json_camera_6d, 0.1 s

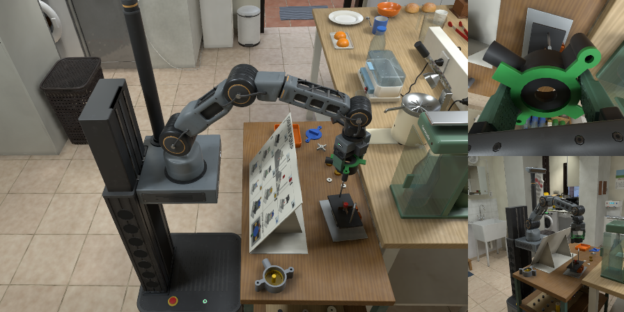R 362 13 1181, 5 73 68, 86 -38 34, 71. Base. Camera 1964, -4 -73 -69
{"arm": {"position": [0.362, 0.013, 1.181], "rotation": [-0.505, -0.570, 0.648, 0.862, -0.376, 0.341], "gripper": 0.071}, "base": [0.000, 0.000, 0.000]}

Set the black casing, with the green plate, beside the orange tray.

{"arm": {"position": [0.348, -0.032, 1.223], "rotation": [-0.111, -0.679, 0.725, 0.993, -0.113, 0.046], "gripper": 0.061}, "base": [0.000, 0.000, 0.000]}
